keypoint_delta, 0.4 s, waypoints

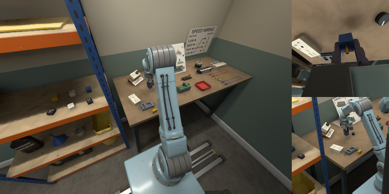R 21 512 643, -1 100 -1, 88 1 47, 29. Camera 595, 0 71 70, 100 0 0

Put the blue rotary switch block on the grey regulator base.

R498498461507501521497500479
